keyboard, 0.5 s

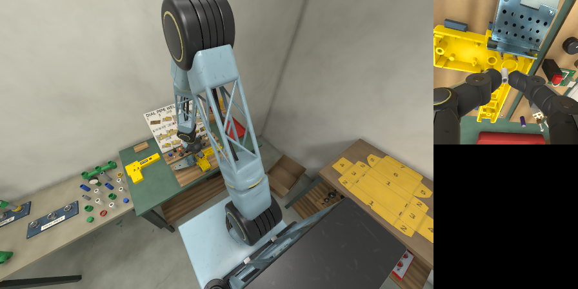R -130 783 570, 6 98 21, -72 -10 69, 5, tips 0 -17 176, 30 110 169, 0 12 178, -30 110 169. Base. Camera 874, 0 77 63, 100 0 0

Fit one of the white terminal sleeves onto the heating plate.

> d1 f17 x5
